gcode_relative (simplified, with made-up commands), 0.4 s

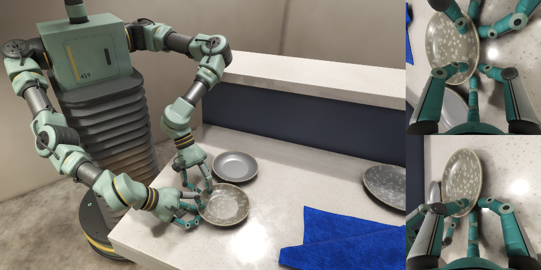R 681 75 20, 18 76 -63, -14 -61 -78, 20, tips 0 -18 147, 16 9 146, -15 9 147. L 622 139 20, 55 8 -83, -29 -92 -28, 22, tips 0 19 146, 17 -10 147, -16 -9 147. Camera 1131 -164 653, -70 42 -58, 53 85 -3

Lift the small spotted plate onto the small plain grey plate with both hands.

T1 G91 G1 X0.1 Y0.5 Z-0.9 A0.0 B0.0 C0.0 S20.7
T1 M100 (thumb) 0.0 1.2 -0.3
T2 G91 G1 X0.0 Y0.0 Z0.0 A0.1 B0.0 C0.3 S22.2
T2 M100 (thumb) 0.0 1.0 0.7
T2 M100 (middle) 1.2 -0.2 -0.3
